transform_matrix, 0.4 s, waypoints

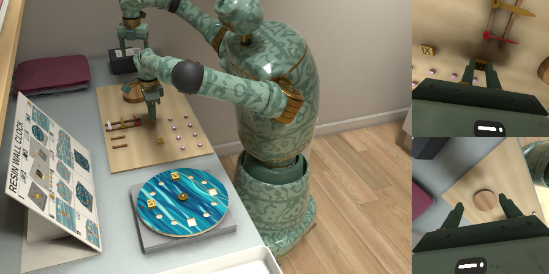R 503 -321 163, 1 0 -100, -92 40 -1, 80. L 499 -50 46, -1 1 -100, 1 -100 -1, 25. Base. Camera 676 1110 820, -25 -76 -60, -95 31 1
right matrix: -0.399 -0.917 0.010 0.503 -0.917 0.399 0.000 -0.321 -0.004 -0.009 -1.000 0.163; gripper: 0.080
left matrix: 1.000 0.008 -0.007 0.499 0.008 -1.000 0.009 -0.050 -0.007 -0.009 -1.000 0.046; gripper: 0.025
base: 0.000 0.000 0.000

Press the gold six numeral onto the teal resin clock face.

right matrix: -0.399 -0.917 0.011 0.502 -0.917 0.399 0.000 -0.321 -0.005 -0.010 -1.000 0.163
left matrix: 1.000 0.008 -0.007 0.489 0.008 -1.000 0.010 -0.002 -0.007 -0.010 -1.000 0.108; gripper: 0.000
